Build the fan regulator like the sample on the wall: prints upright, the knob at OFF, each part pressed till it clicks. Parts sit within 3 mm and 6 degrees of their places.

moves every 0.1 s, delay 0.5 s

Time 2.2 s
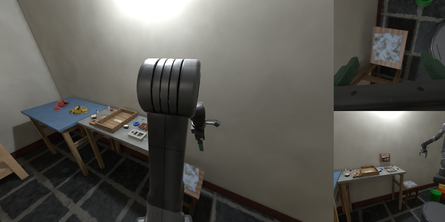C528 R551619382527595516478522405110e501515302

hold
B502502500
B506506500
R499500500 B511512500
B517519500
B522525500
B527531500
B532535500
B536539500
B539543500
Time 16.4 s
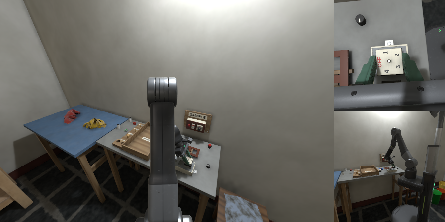C528 R536660378548585478457501410044e496532346

hold
hold
R499499499
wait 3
R500500500
R501502500500501500500
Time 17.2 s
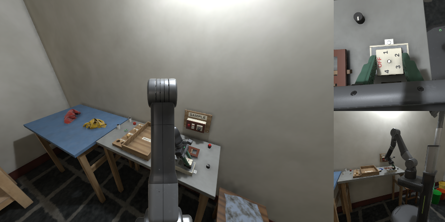C528 R535661378548585478457501410044e495532346

R501503500
R501504499
R500504499
R500504499
R500504499
R500505499
R500505499
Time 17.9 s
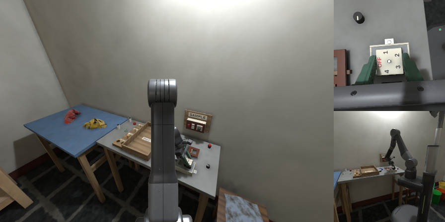C528 R536662379548585478457501410044e496533348

R500504499
R500504499
R500505499
R499505499
R500504499
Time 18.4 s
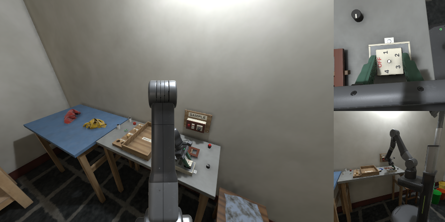C528 R536665379548585477457500410044e496535350

R500505499500500500500
R500507499
R500508499
hold
R500506499
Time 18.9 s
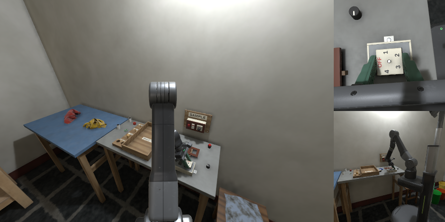C528 R536667379548585477457501410044e496537352

R500504499
R500502499
R500500499
R500499499
hold
hold
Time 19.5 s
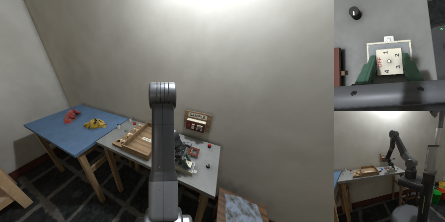C528 R536668379548584477457501410044e495537352

R500499499500500500510
R500500499500500500509
hold
hold
hold
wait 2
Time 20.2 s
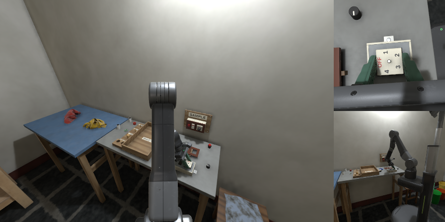C528 R536668378548585477457501410044e496537352

hold
R499488499500501500500
R499478500501502500500
R496479502504508501500
R492486504507514502487
R490492505507516502500
R490494506507517502500
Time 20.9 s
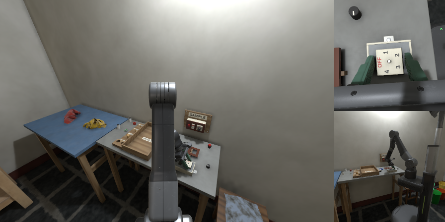C528 R536666378548584477456500410053e495536350

R490496506507517503500
R490497505507517503500
R490497505507517503500
R490497505506518504500
R490498506506518504500
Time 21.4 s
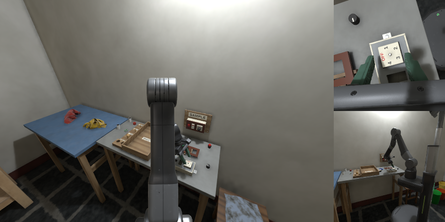C528 R532659381540588476436508424043e495531345

R490498506506517503500
R489498506505517504500
R489499506504518504500
R490499506504518504500
R490499506504517504500
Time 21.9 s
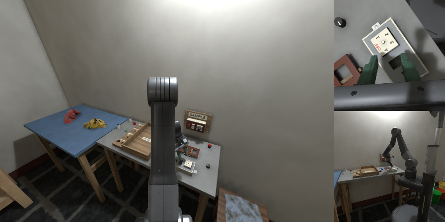C528 R526657385526594476414511451040e496530343

R490499506504518504500
R489500506503518505500
R489500507502518505500
R489499507502518505500
R489499507502517505500
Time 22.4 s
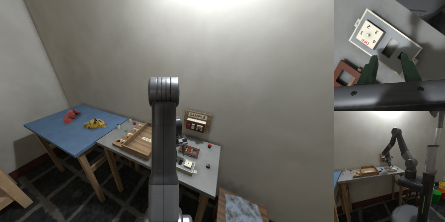C528 R520657389511597478402508483040e497530343

R489499507502517505500
R490500507501518506500
R490500507500518506500
R489499508500518506500
R489499507499518506500
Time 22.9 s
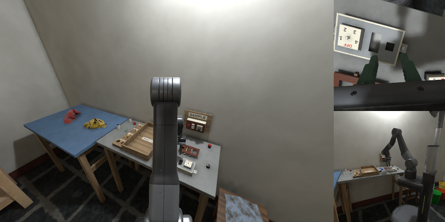C528 R514657393495598481402499518040e499531344

R489499507499517506500
R489499508499517506500
R490499508498517507500
R490499508498517507500
R490499508497517507500
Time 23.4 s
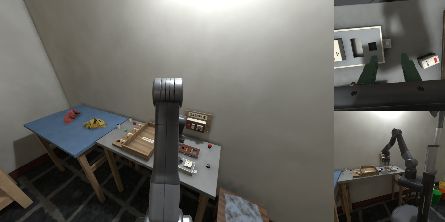C528 R508657397479597485414489550040e501532345

R490499508497517507500
R490499508497517507500
R490499508496517507500
R490500508496516508500
R490500509496516508500
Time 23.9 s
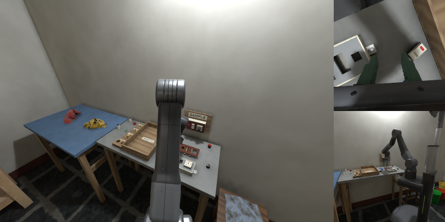C528 R503657402463593491437482576040e503534348

R490500509495516508500
R490501508494516509500
R490501508494516509500
R490502508494515509500
R491503508494514509500
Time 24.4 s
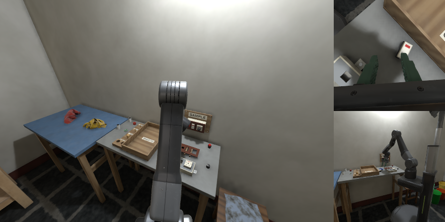C528 R497657407449586498467482593040e506536350

R492503508493514508500
R493503507494512507500
R494504505496509506500
R496504503497506504500
R497504501498504502500
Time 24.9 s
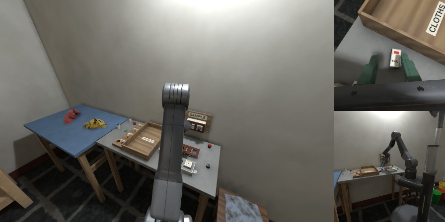C528 R492658412436576505498491600040e509540354

R498503500
hold
R500499499
hold
R500500499
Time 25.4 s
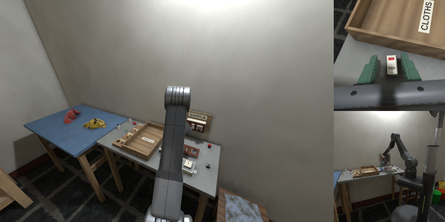C528 R489661415430571510514500599040e510543357

R498507500
R497514501
R497516501
R498515500
R499512500501500500500
R499509499
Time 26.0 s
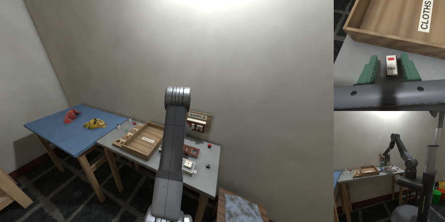C528 R489662415430571510514500599040e510544359

R499506499
R500503499500500500470
R500502499
hold
hold
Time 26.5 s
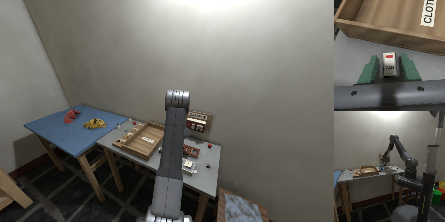C528 R488670416430571510514500599040e511548363

hold
hold
hold
hold
hold
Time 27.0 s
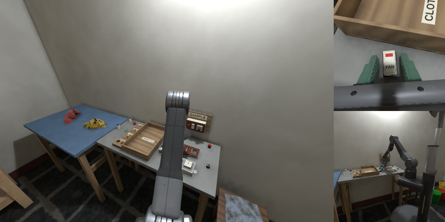C528 R488671416430571510514500599026e511549364

R500488499
R500476498500501500500
R503469496499507499500
R507470493497513498500
R509476491497516497500
R509484491497517497500
R509489492496518497500
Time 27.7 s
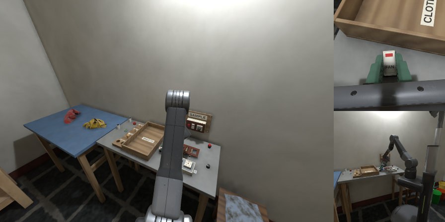C528 R488666416430571511515500599021e511546361

R510491492496518497500
R510493491497518497500
R511495490498518497500
R511496490498518497500
R510497491498518497500
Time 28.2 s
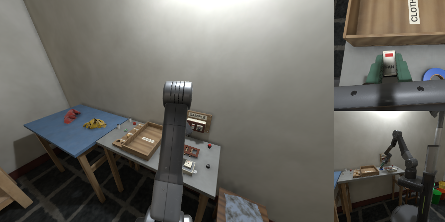C528 R493655412439575526544504590021e509534347

R510498491499518498500
R511499490499518498500
R512500489499518498500
R511499489500518498500
R511499489500519498500
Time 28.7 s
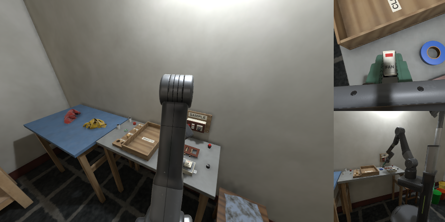C528 R499653408455579541572505569021e507527336

R512499489501519498500
R512500489501518499500
R512500489501518499500
R512500489502518499500
R513500488503518498500
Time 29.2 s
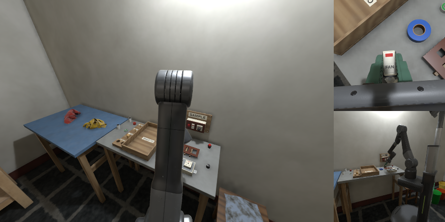C528 R505652402474581553592503540021e504523328

R514500487503519498500
R513501487502518499500
R511503488501514499500e492500502
R506502494502509499500e490502505
R503500498503506499500e493502504
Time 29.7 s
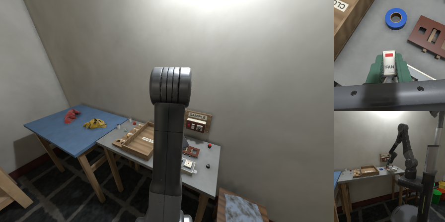C528 R512653396496579561600500506021e502520323

R504501496502506499500
R506500494502507499500
R509502491503511499500
R511505489505515499500
R511509489505514499500
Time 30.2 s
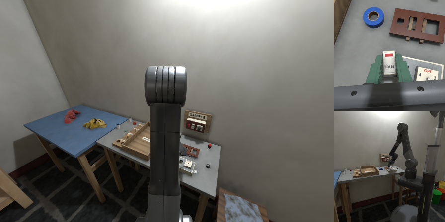C528 R517653392512576563598499483021e499520323

R508511491504510498500
R505511495502506499500
R502511498
R500508499
hold
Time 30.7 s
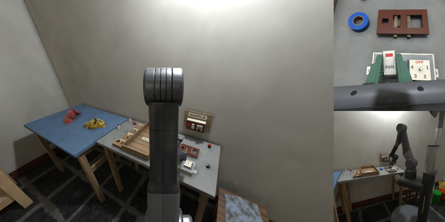C528 R522655388527572564592500462021e497522328

hold
hold
R500501499500501500500
R500502499
R499503500
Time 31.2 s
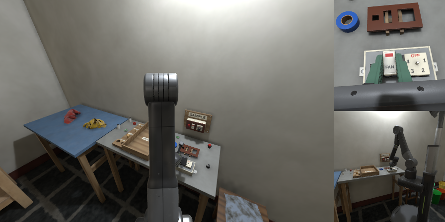C528 R524660386531570564590500457021e495526336

R499504499
R500505499
R500505499
R500505499
R500506499
R500506499
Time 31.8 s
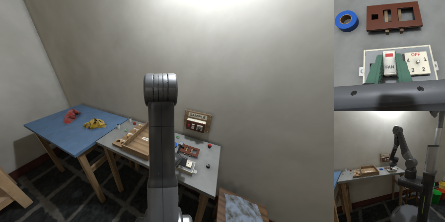C528 R523661386531571564590500456021e494527338

R500506499
R500506499
R500506499
R500508499
R500509499
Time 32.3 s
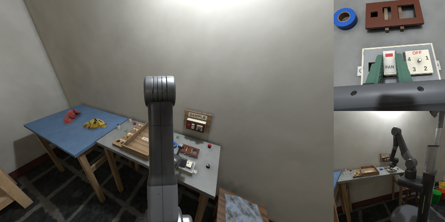C528 R523664386531570564590500456021e494530343

hold
hold
R500504499
R500503499
R500501499
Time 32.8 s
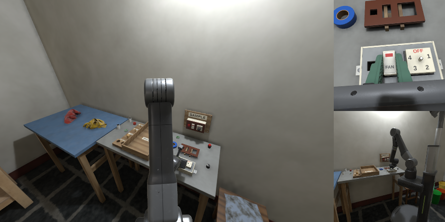C528 R524667387531570565590500456021e493533347

R500499499
hold
hold
R500499499499500500510
R500500499499500500507
hold
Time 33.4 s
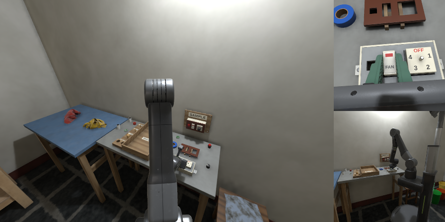C528 R523667386531570564590500456021e493533346

hold
hold
hold
hold
hold
R500488499
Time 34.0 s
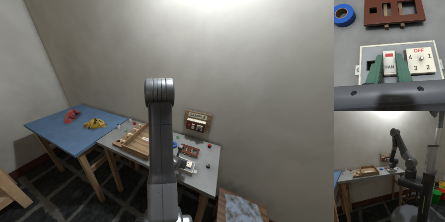C528 R523667386531571563590499456031e493532346

R503477501
R517476509498498502500
R532481519495496504508
R540487525495493504500
R540492526495491504500
R537496523496490503500e532503499
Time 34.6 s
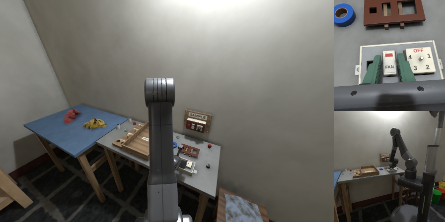C528 R524663386531571563590499456028e495528338

R534497521498489502500
R534498522499487502500
R536500523499485502500
R538500524499483502500
R537499523500482501500
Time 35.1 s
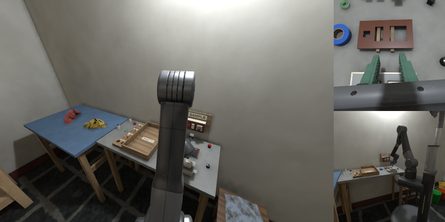C528 R542656398519578560594502467036e512524331

R534500522501482500500
R532501520502483499500
R531502519503483499500
R529503518504482498500
R525505516504484498500
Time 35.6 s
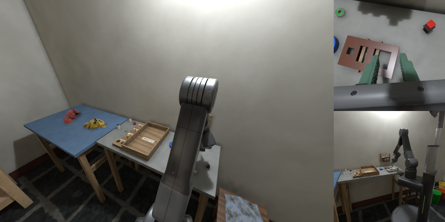C528 R562656411499579561600505495036e529532337

R519506512503488498500
R514506508502491499500
R508506505502494499500
R504505502
hold
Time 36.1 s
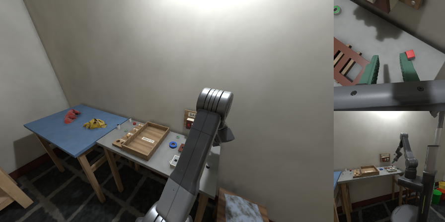C528 R579658422480577561596503529036e544545344

R499499499500500500500
R499499499
hold
R500502501
R501509505
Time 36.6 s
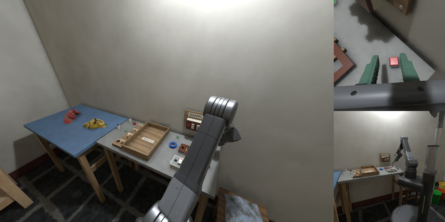C528 R585661426474575560592500540036e549550347

R501514506
R501517505
R501514503
R499511501
R499507499
R499505499
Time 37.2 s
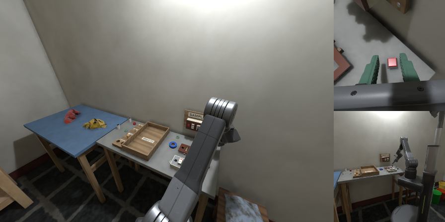C528 R585665428473576560592500540036e551554349

R499503499500500500472
R499501499
hold
hold
hold
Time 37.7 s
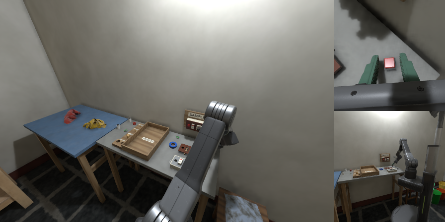C528 R586671429473576560592500540036e553558352

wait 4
R498499499
hold
R499499499
hold
R500498499
R499489499
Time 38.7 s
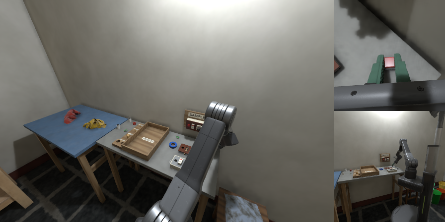C528 R585672429473576560591500540017e553558352

R497477499
R487467494500497500500
R477463487499494500500
R466468481499492500500
R457477478499490500500
R453486475498488500500
R452493474498487500500
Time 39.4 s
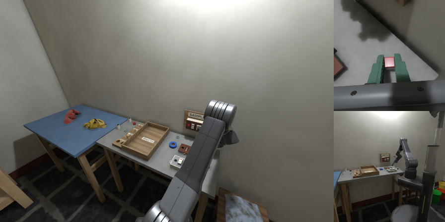C528 R584665429473575560591500541017e549552349

R452497474499487500500
R452499473500487500500
R451499473500487501500
R451499473500487501500
R451500473500486501500
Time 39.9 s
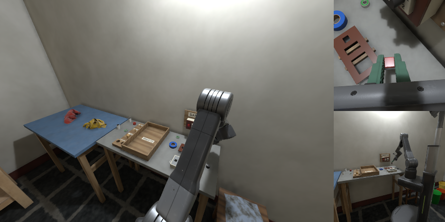C528 R564652417463577552583501556017e537538341

R452501473501485501500
R452504474501485501500
R454507475501486501500
R463511479501488500500
R476513486501491500500
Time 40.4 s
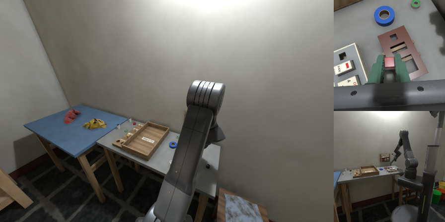C528 R538652403452577542567501575017e527531336

R488513493
R495512497
R499506498
R500501499500500500500
hold
